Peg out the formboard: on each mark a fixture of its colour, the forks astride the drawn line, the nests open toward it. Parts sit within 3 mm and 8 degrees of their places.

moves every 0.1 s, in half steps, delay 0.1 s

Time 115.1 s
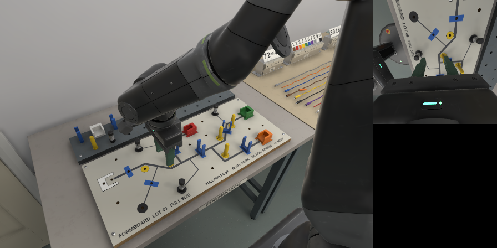C543 R482624353501600500445500583046e527501309

R426498574
R428498574
R428498574
R428498574
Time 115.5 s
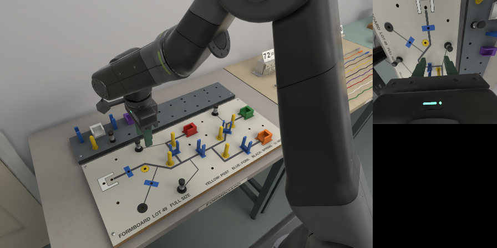C543 R466624369500600500445500584046e516509319

R426500574
R428500574
R428504574
R430508572
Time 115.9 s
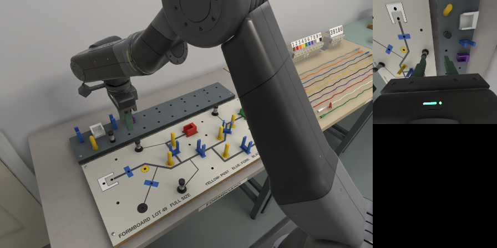C543 R450624386500600500445500584046e505522329

R434516566
R442522558
R462524538
R482522520
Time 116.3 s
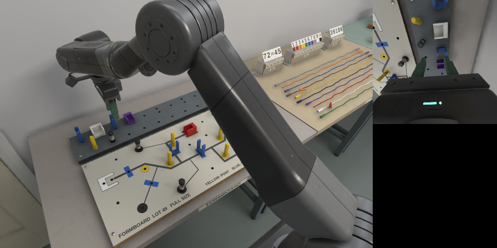C543 R436628399500600500445500584046e495537337

R496512506
hold
hold
hold
